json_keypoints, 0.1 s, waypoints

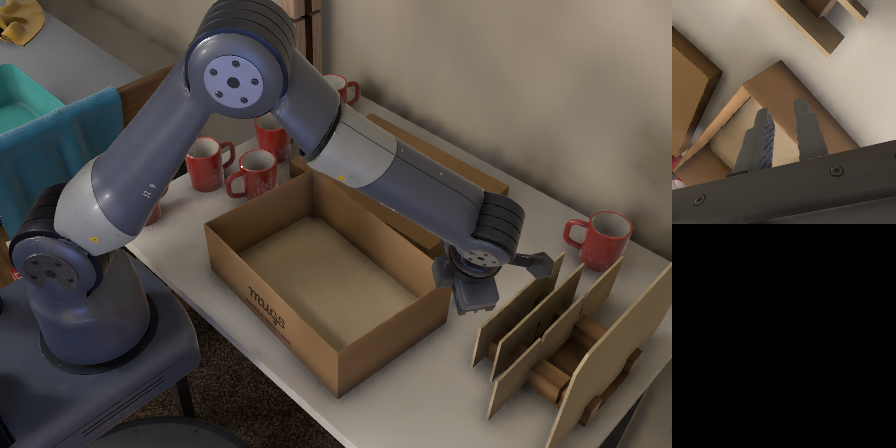R 452 -325 156, 27 30 -92, -51 -76 -40, 21. Base. Camera -147 -693 914, 51 53 -68, 72 -70 0
{"arm": {"points": [419.8, -360.7, 266.1, 463.0, -309.5, 164.4, 441.9, -340.7, 148.0]}, "base": [0.0, 0.0, 0.000]}

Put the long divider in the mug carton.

{"arm": {"points": [469.2, -392.0, 264.6, 503.7, -350.4, 155.4, 489.9, -387.6, 144.7]}, "base": [-0.1, 0.0, 0.000]}
